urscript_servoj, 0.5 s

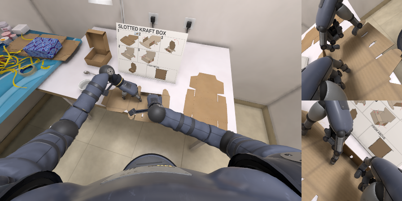R joints 22 21 -62 114 -11 -87 65, 447 -33 742, 14 0 -99, 99 -2 14, 31, tips 16 16 107, 16 79 108, 6 44 75, -10 40 66, -21 39 59. L joints 37 17 -36 74 69 -87 -75, 514 76 729, 0 0 -100, 24 97 0, 61, tips 15 5 124, 15 -99 125, 6 -44 74, -10 -40 66, -21 -39 60. Torso joints 648. Base. Head -5 58. Camera 117 -6 1344, 52 -4 -85, -8 -100 0
servoj([0.3834, 0.3606, -1.0854, 1.9945, -0.1973, -1.5099, 1.1421]) # right
rq_move(174) # right
set_thumb([0.016, 0.016, 0.107]) # right
set_index([0.016, 0.079, 0.108]) # right
set_middle([0.006, 0.044, 0.075]) # right
set_ring([-0.010, 0.040, 0.066]) # right
set_little([-0.021, 0.039, 0.059]) # right
servoj([0.6464, 0.2937, -0.6363, 1.2881, 1.2031, -1.5229, -1.3039]) # left
rq_move(92) # left
set_thumb([0.015, 0.005, 0.124]) # left
set_index([0.015, -0.099, 0.125]) # left
set_middle([0.006, -0.044, 0.074]) # left
set_ring([-0.010, -0.040, 0.066]) # left
set_little([-0.021, -0.039, 0.060]) # left
set_torso([0.648])
set_base([0.000, 0.000, 0.0000])
set_head([-0.0796, 1.0178])

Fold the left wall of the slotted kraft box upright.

servoj([0.2056, 0.3835, -1.3324, 1.9562, -0.7738, -1.4365, 1.4362]) # right
set_thumb([0.016, 0.016, 0.106]) # right
set_index([0.015, 0.078, 0.107]) # right
servoj([0.6436, 0.2890, -0.6388, 1.2670, 1.1972, -1.5099, -1.3149]) # left
rq_move(102) # left
set_thumb([0.015, 0.002, 0.125]) # left
set_index([0.013, -0.097, 0.126]) # left
set_middle([0.006, -0.044, 0.075]) # left
set_base([0.000, 0.000, 0.0003])
